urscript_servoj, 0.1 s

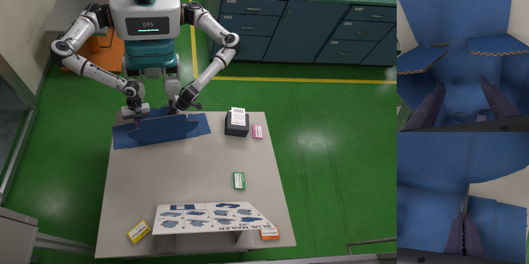R joints 97 26 -115 96 72 -60 75, 553 -101 832, 37 3 -93, 7 -100 0, 3. L joints 97 27 -116 85 -64 48 -42, 514 42 835, 2 -42 -91, 100 5 -1, 71. Torso joints 331. Base. Camera 1166 -17 1885, -48 17 -86, 19 98 9
servoj([1.6988, 0.4484, -2.0048, 1.6825, 1.2514, -1.0479, 1.3011]) # right
rq_move(250) # right
servoj([1.6883, 0.4775, -2.0261, 1.4896, -1.1109, 0.8328, -0.7261]) # left
rq_move(113) # left
set_torso([0.331])
set_base([0.000, 0.000, 0.0000])

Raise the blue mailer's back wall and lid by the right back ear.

servoj([1.6902, 0.4438, -2.0062, 1.6712, 1.2616, -1.0431, 1.2859]) # right
rq_move(245) # right
servoj([1.7852, 0.5053, -2.0119, 1.5342, -1.0989, 0.9368, -0.7024]) # left
rq_move(53) # left
set_base([0.000, 0.000, 0.0001])
